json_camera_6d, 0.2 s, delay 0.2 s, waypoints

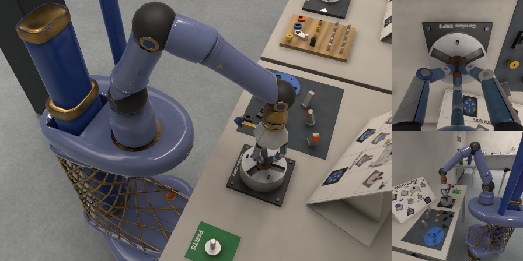R 200 75 1045, 2 62 78, 81 -47 36, 9, tips 0 -14 146, 9 6 146, -11 6 146. Base. Camera 1817, -2 -62 -78
{"arm": {"position": [0.200, 0.075, 1.045], "rotation": [-0.590, -0.625, 0.511, 0.807, -0.471, 0.357], "gripper": 0.009, "thumb": [0.000, -0.014, 0.146], "index": [0.009, 0.006, 0.146], "middle": [-0.011, 0.006, 0.146]}, "base": [0.000, 0.000, 0.000]}

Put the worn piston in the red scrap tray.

{"arm": {"position": [0.197, 0.061, 0.984], "rotation": [-0.589, -0.628, 0.509, 0.808, -0.470, 0.356], "gripper": 0.000, "thumb": [0.000, -0.003, 0.140], "index": [-0.005, -0.003, 0.137], "middle": [0.003, -0.002, 0.137]}, "base": [0.000, 0.000, 0.000]}
